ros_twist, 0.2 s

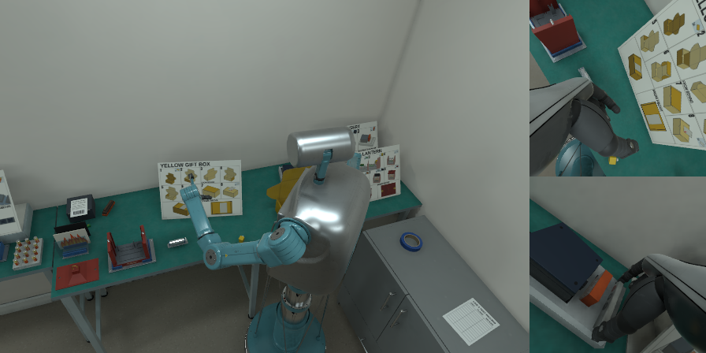R 251 -700 46, -1 -1 -100, 54 -84 1, 56, tips 15 -2 125, 15 94 126, 6 45 63. L 515 -20 259, -23 -80 -55, -59 -33 74, 35, tips 15 -12 125, 15 -81 126, 6 -43 74. Base. Camera -155 912 1472, 28 -68 -68, -90 -43 6

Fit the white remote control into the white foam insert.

right_twist: {linear: {x: 0.000, y: 0.000, z: 0.000}, angular: {x: 0.00, y: 0.00, z: 0.00}}
right_gripper: {position: 0.057}
right_thumb: {thumb_x: 0.001, thumb_y: -0.034, thumb_z: -0.003}
right_index: {index_x: -0.001, index_y: 0.034, index_z: -0.005}
right_middle: {middle_x: 0.000, middle_y: 0.000, middle_z: 0.000}
left_twist: {linear: {x: 0.000, y: 0.000, z: 0.000}, angular: {x: 0.00, y: 0.00, z: 0.00}}
left_gripper: {position: 0.035}
left_thumb: {thumb_x: 0.000, thumb_y: 0.000, thumb_z: 0.000}
left_index: {index_x: 0.000, index_y: 0.000, index_z: 0.000}
left_middle: {middle_x: 0.000, middle_y: 0.000, middle_z: 0.000}
cmd_vel: {linear: {x: 0.000, y: 0.000}, angular: {z: 0.00}}
